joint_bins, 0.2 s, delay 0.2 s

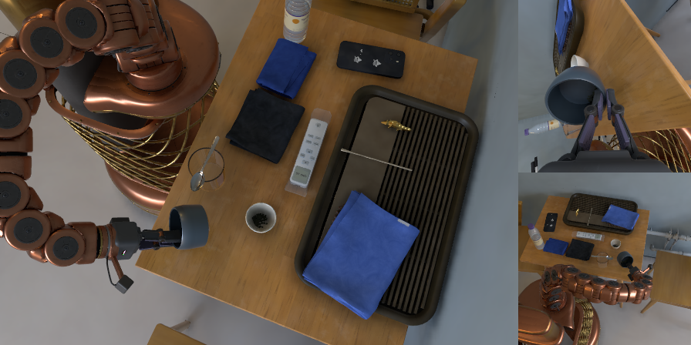R joints 52 11 30 18 2 29 -41, 323 -421 59, 70 43 -57, -31 -53 -79, 5. Torso joints 375. Camera 564 -518 999, -12 30 -94, 93 36 -1

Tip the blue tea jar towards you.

137 133 125 128 153 133 115 1 126
